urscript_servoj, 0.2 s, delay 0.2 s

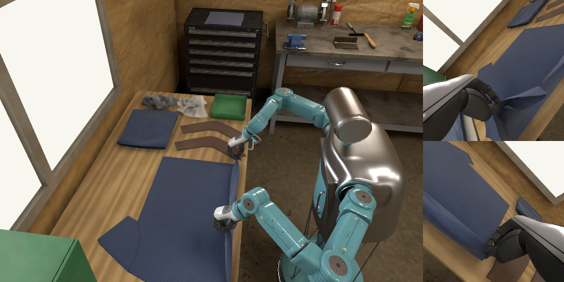R joints 97 48 -84 118 57 -82 71, 529 -181 899, -9 0 -100, 100 0 -9, 0, tips 16 44 122, 22 56 125, 4 53 124. L joints 110 68 -79 109 82 -78 32, 534 321 1008, -8 1 -100, -98 18 8, 0, tips 15 -47 121, 23 -56 124, 3 -55 124. Torso joints 210. Base. Camera 502 1006 1979, 10 -76 -64, -99 -13 1
servoj([1.6872, 0.8402, -1.4681, 2.0620, 0.9994, -1.4365, 1.2383]) # right
rq_move(255) # right
set_thumb([0.016, 0.044, 0.122]) # right
set_index([0.022, 0.056, 0.125]) # right
set_middle([0.004, 0.053, 0.124]) # right
servoj([1.9166, 1.1900, -1.3802, 1.9022, 1.4295, -1.3632, 0.5522]) # left
rq_move(255) # left
set_thumb([0.015, -0.047, 0.121]) # left
set_index([0.023, -0.056, 0.124]) # left
set_middle([0.003, -0.055, 0.124]) # left
set_torso([0.210])
set_base([0.000, 0.000, 0.0000])

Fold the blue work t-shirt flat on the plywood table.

servoj([1.6776, 0.8764, -1.4606, 2.1725, 0.9930, -1.4793, 1.2991]) # right
set_thumb([0.020, 0.075, 0.104]) # right
set_index([0.019, 0.032, 0.113]) # right
set_middle([0.005, 0.043, 0.118]) # right
servoj([1.9159, 1.2649, -1.3600, 2.0137, 1.4453, -1.3830, 0.5891]) # left
set_thumb([0.020, -0.075, 0.105]) # left
set_index([0.019, -0.034, 0.113]) # left
set_middle([0.005, -0.044, 0.118]) # left
set_base([0.026, 0.000, -0.0018])
